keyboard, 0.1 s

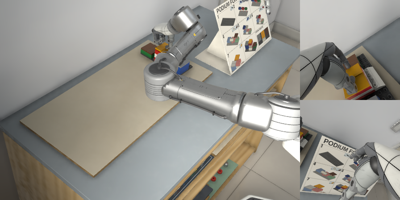R 492 680 1389, 0 100 0, -54 0 84, 104, tips 9 -10 133, 25 112 135, 7 113 135, -11 113 131. L 137 892 1360, 6 99 9, 74 2 -67, 13, tips 16 -31 123, 18 -72 124, 7 -48 68, -11 -47 60. Base. Camera 979, 6 66 75, 100 -9 0

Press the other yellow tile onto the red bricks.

L> d1 w1 x13
